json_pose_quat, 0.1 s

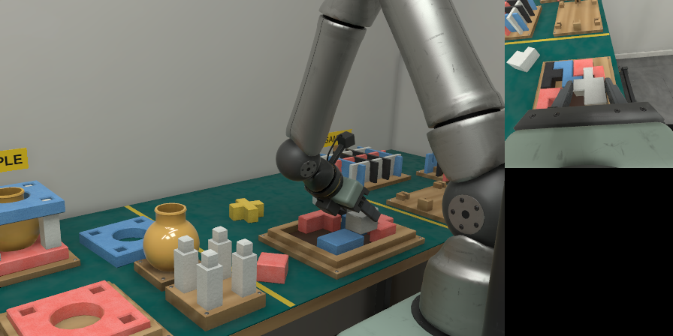R 377 -165 81, -1 -80 -59, -100 0 1, 60. Base. Camera -258 638 440, 75 -61 -27, -63 -78 2
{"arm": {"position": [0.377, -0.165, 0.081], "rotation": [0.322, 0.633, -0.630, 0.315], "gripper": 0.060}, "base": [0.000, 0.000, 0.000]}

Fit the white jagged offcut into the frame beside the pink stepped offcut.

{"arm": {"position": [0.377, -0.165, 0.069], "rotation": [0.322, 0.633, -0.630, 0.316], "gripper": 0.058}}
